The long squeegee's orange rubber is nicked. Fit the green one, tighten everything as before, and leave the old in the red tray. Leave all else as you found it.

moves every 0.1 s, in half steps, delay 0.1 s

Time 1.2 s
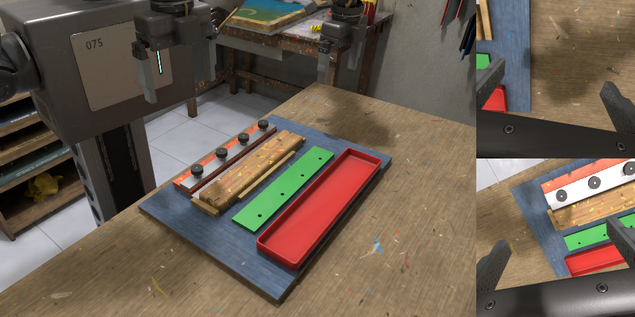C537 R474569392500600500574500567110e409485377 L557592455500600500574500567110e545506515

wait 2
L502498503
L504496507497502499500
L506492513
L507490519496504500500
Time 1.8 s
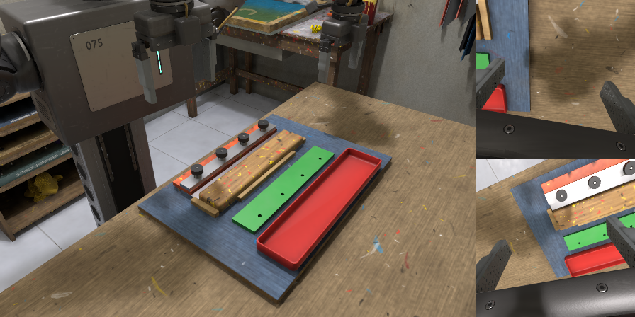C537 R474569392500600500574500567110e409485377 L557591456500600499575501567110e544506516

L510488522494506502500e491502534
L512486526493508500500e488502541
L513486532493508500500e488506548
L514486536490510499500e488512555
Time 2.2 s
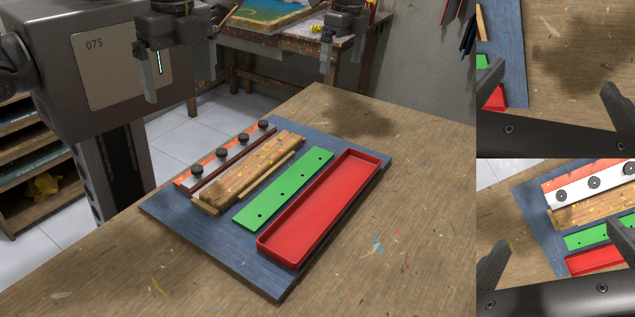C537 R474569392500600500574500567110e409485377 L559589461500600494578504563110e543507524

L514488536488512500500e487516561
L510490538487514501500e487522561
L509492540486516500500e485528566
L508496538484518501500e487536568
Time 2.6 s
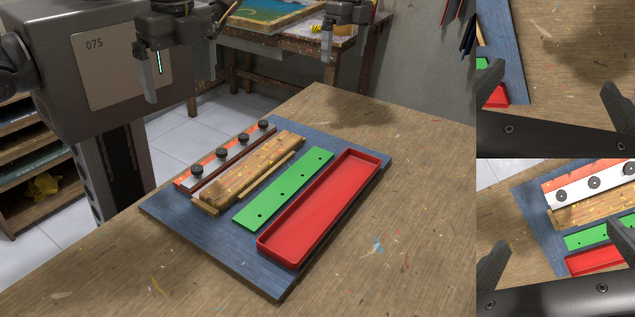C537 R474569392500600500574500567110e409485377 L562586469498599485583510555110e540510536

L504498536482522502500e488542567
L501502531479524501500e490550566
L497506525478528500500e492556562
L494512520476532499500e496566557
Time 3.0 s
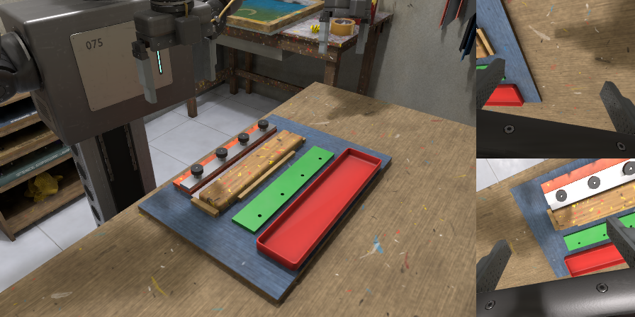C537 R474569392500600500574500567110e409485377 L563586476494596472591517539110e538519550

L491514513475534497500e499572550
L487516501472536497500e503576541
L485518491471542495500e509580532
L481518481470546493500e515580519
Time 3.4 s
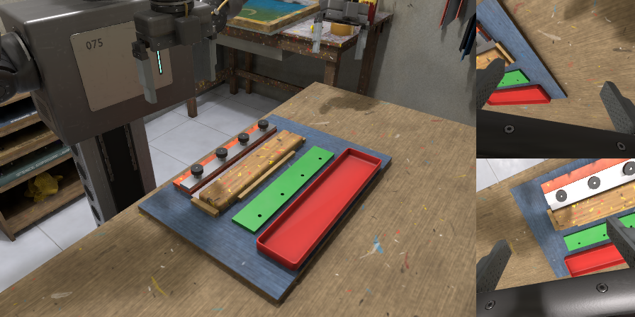C537 R474569392500600500574500567110e409485377 L561589478486589456597520510110e537534561

L479516471470548491500e521578508
L476512463469550489500e528580496
L474508455467554486500e532576487
L469504448466556484500e535570477
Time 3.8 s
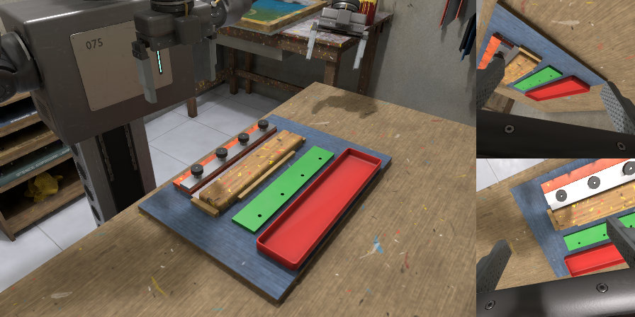C537 R474569392500600500574500567110e409485377 L556592472474578444595511471110e542551564

L465498442467556481500e538562464
L463492438465558479500e542556454
L461488435466560477500e541544445
L459482436467560474500e542526440
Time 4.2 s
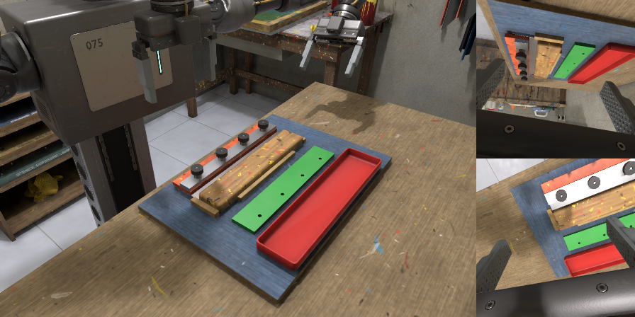C537 R474569392500600500574500567110e409485377 L549592460459568439575487435110e550565557

L457476437466560469500e543516434
L455474441469560470500e540504429
L454472446471558469500e538494430
L457470451473556470500e533480429
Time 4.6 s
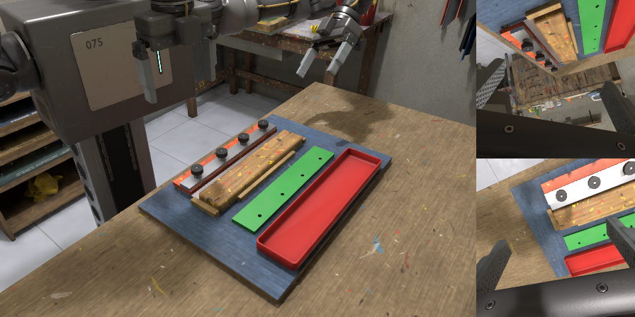C537 R474569392500600500574500567110e409485377 L540587447448565445536457417110e558569543

L458470456475554468500e529468434
L458470460475552468500e520462435
L460472467478550469500e517460437
L463474472481548470500e513454442
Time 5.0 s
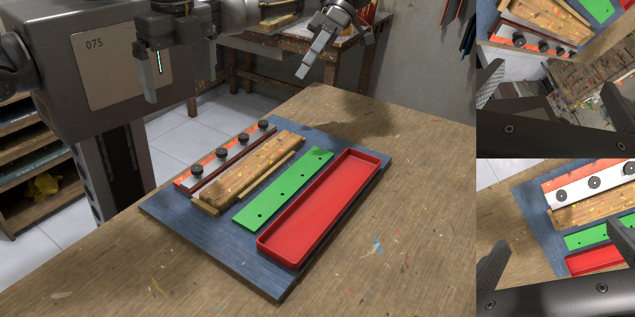C537 R474569392500600500574500567110e409485377 L531581438443568454491439421110e564563528

L466476477483544470500e508452445
L468476480486542471500e505446452
L473478484488538474500e499446458
L477478486489534476500e496448464
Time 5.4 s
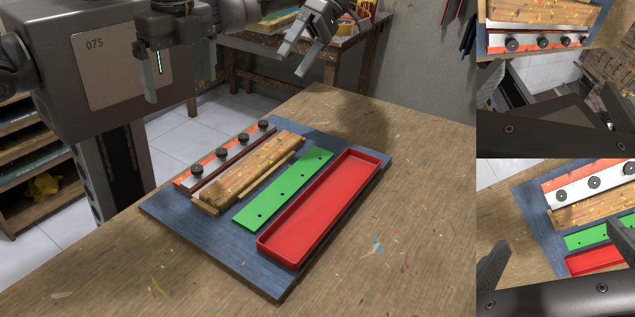C537 R474569392500600500574500567110e409485377 L524576433445576464454437437110e566553517

L480482491490530478500e494454468
L483484492493528478500e492452472
L487488494495524482500e491458475
L490488495495520484500e491466482
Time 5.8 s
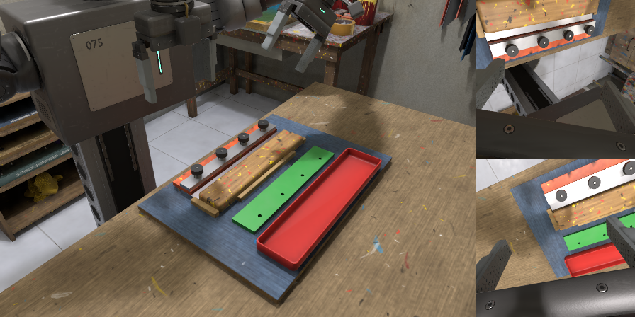C537 R474569392500600500574500567110e409485377 L520572431451582471432443454110e565542510

L491490496497516488500e492472488
L494492499498512489500e494476490
L496496500498508494500e496484493
L497498499498506497500
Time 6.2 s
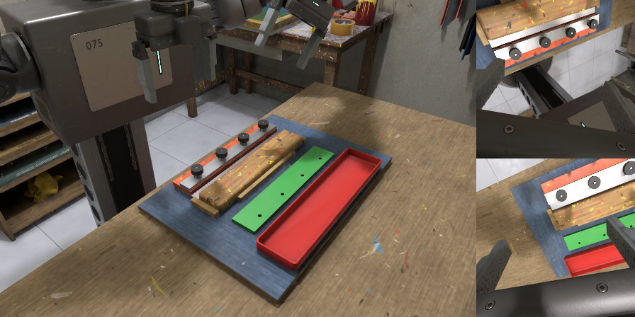C537 R474569392500600500574500567110e409485377 L519571431455585474423448463110e563536506

hold
hold
hold
B498500500
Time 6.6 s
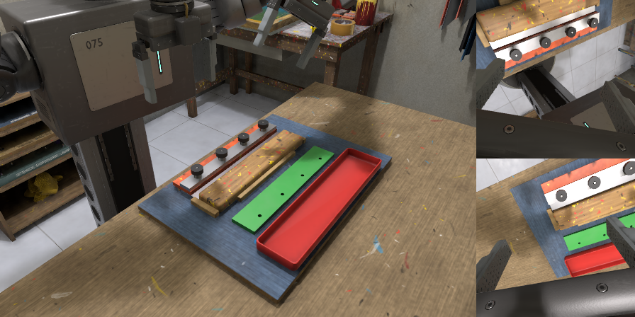C537 R474569392500600500574500567110e409485377 L519571431455586474422448465110e563535506

B489500500
L498498501 B479500500
B479500500
B488500500
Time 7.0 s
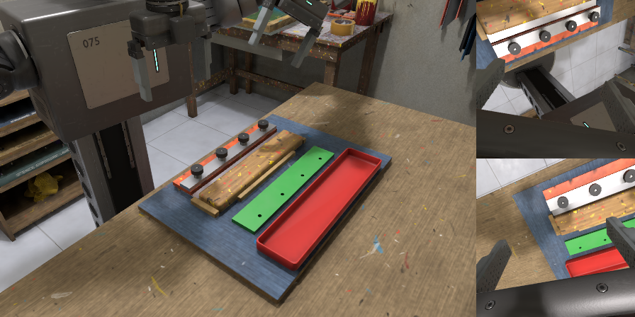C537 R470569396500600500574500567110e406485380 L515571435455586474422448465110e560535509

hold
hold
hold
hold
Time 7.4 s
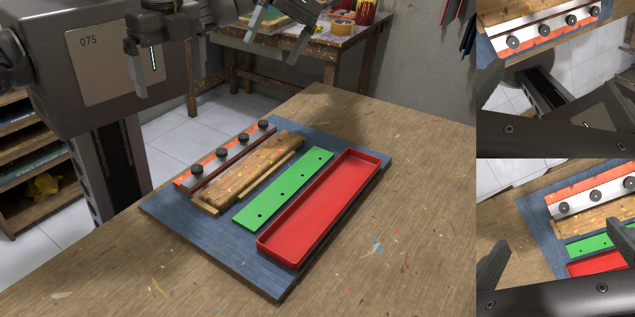C537 R469570397500600500574500567110e404485382 L514571435455586474422448464110e558535512

hold
hold
hold
R502504499500514500460 L502504499500502500460
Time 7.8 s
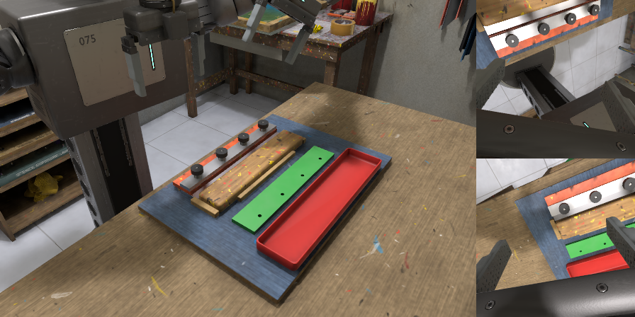C537 R469569397500600500574500567110e404485382 L513570436455586474422448465110e558535512

R502506503500534500460 L498506501501506497460e497490502
R506512506500568500460 L497512502503510493460e492478495
R512522507500598500460 L497520502505514490460e491474489
R513530506500614500460 L499530503509518487460e488468484
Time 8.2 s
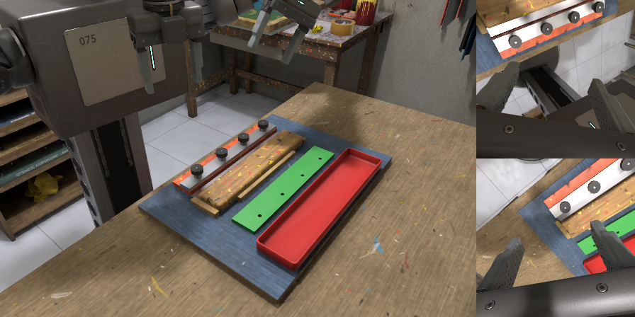C537 R470571398500600500593500537070e406486381 L513572436457587477419451468073e557533511

R516532506500618500473 L501532502509518485470e485464481
R515532509500622500500 L499530503507518481500e483462477
R515532512500622500500 L498530504507518481500e483464477
R516532511499620498500 L499532503505518482500e480464477
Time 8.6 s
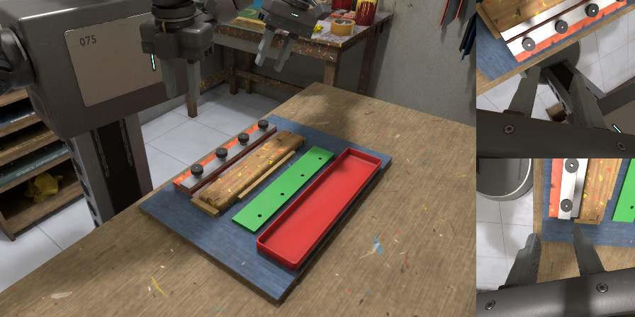C537 R473578400500600500589500454036e413492376 L513579437465593488410463477035e554526507

R517532508499622498500 L501532502505518482500e480462477
R515532509500622500500 L502532503504518481500e479464475
R515534509500624500500 L499532503504518481500e483472470
R515534509500622500500 L499532503504518481500
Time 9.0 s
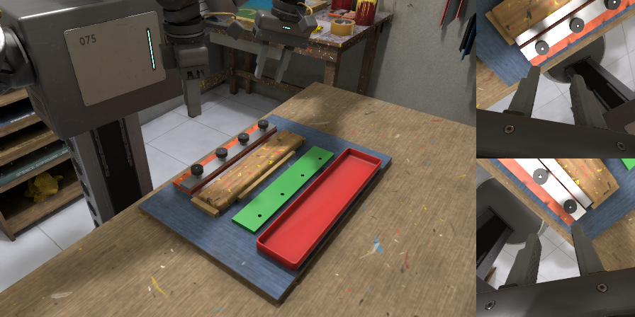C537 R477584402500600500521500402036e421498372 L513586437476597495404476488035e550518502

R515532509500620500500 L502530499501518480500
R515532509500622500500 L503530501501520480500
R516532511499622498500e532534494 L501530502501520480500e481480467
R515534509499622498500e531534497 L500530500501518483500e477474472
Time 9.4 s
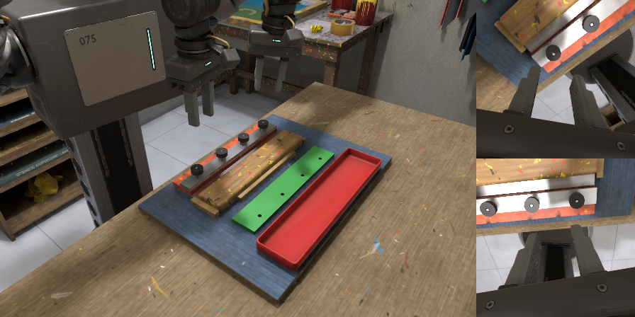C537 R480591403500600500438500422036e428507369 L514592438490599499401490502035e548515495

R515532509500622500500e525522505 L498530501500518486500e483482473
R515532509500622500500e523520507 L497530499501518490500
R518532510500622500500e525528503 L497530499498518494500
R516532511500622500500e525528503 L497530499499518498500
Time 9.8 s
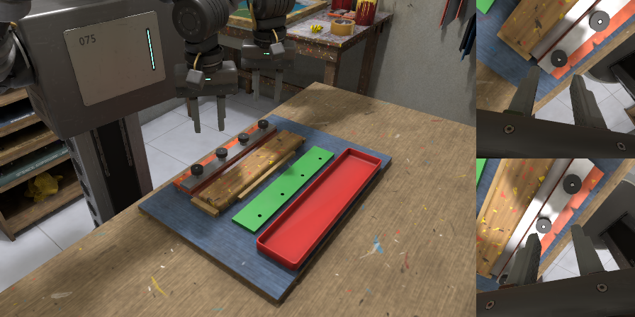C537 R483598405500600500400500498036e434512369 L513599438499600501401499515035e545512489

R515532509500622500500e523522507 L497530499500520500500
R515532509500622500500e524526504 L496530500500520500500
R515532509500620500500e524532501 L496528500500518500500
R513526506500608500500e516516506 L497524499500516500500
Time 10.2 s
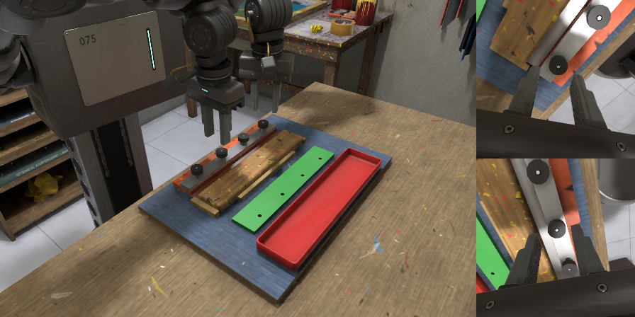C537 R487605408500600500435500576036e439518370 L513605438500600500404500528035e546515486

R509518504500590500500e509508506 L497518499500514500500
R505510504500556500500
R501504502500524500500 L498502501
R500500500
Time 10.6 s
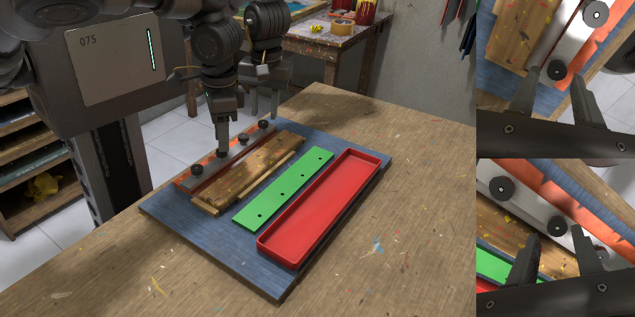C537 R489609408500600500483500598036e442521371 L512608438500600500407500536035e547517484

hold
hold
R498504501 L500504500500502500500
R497510502 L500510500
R497522502 L498522501500500500500
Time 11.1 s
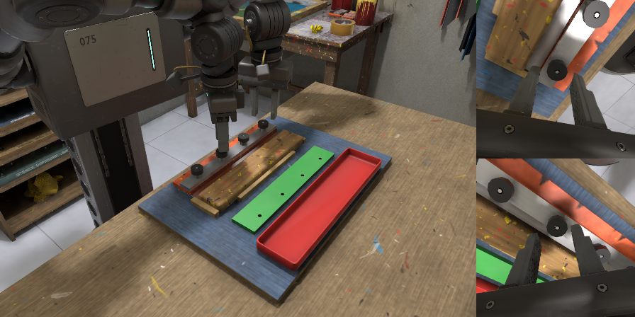C537 R488609408500600500484500599036e442521371 L512609438500600500407500536035e547518484

R498532501 L498532501
R500530500 L500530500
R500522500 L500522500
R500510500 L498510501
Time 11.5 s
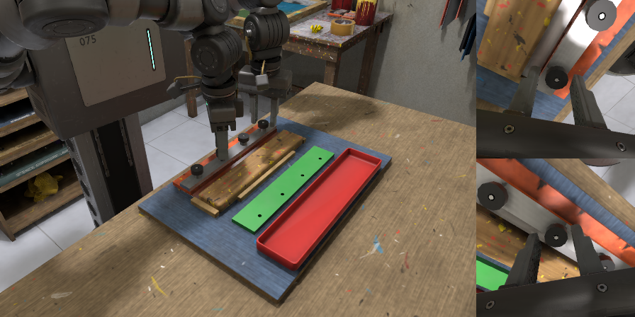C537 R488614409499600500484500599036e444525370 L512614438500600500407500536035e549521481

L498504501
hold
R500500500500500500464 L499500498500500500464
hold
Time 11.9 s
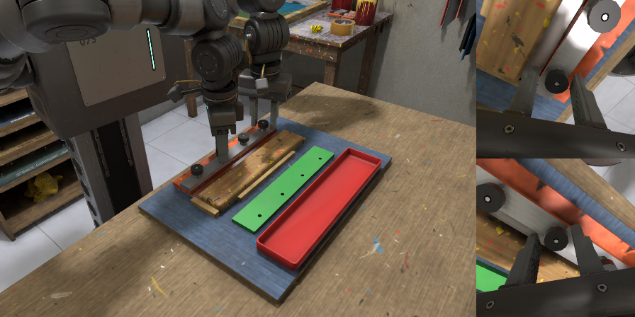C537 R488616409500600500484500599036e444526370 L512616438500600500407500536035e549522480

hold
hold
hold
hold
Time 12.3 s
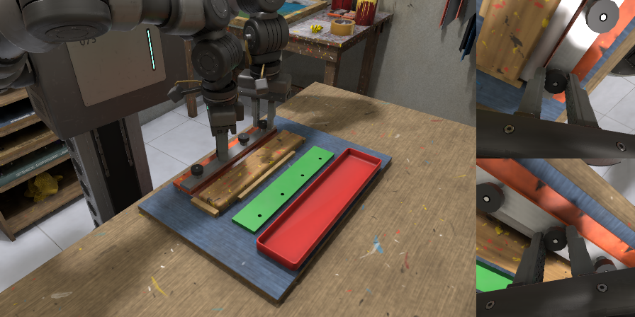C537 R488616409500600500484500599025e444526370 L512616438500600500407500536023e549522480

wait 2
R500498500500452500500 L502498499500452500500
R500498500500404500500e495478510 L502498499500404500500e497494502
R499498498500380500500 L502498499500380500500
R499500498500378500500 L500500500499378498500
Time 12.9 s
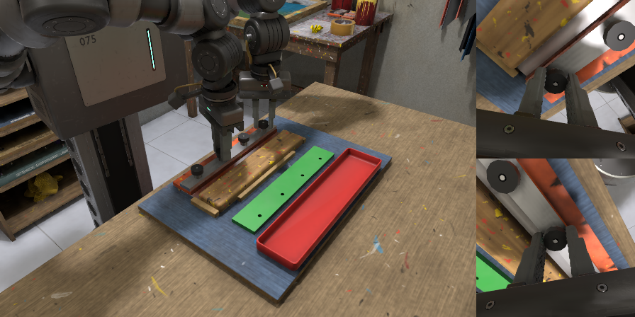C537 R488616409499600500444500583025e444524371 L512616438499600500400499494023e549522480

R499500498500378500500e494474516 L500500500499376498500e496494500
R499498498500378500500 L500498500500378500500
R499498498500378500500 L500498500500378500500
R501498497500378500500e493474519 L500498500500378500500e497494499
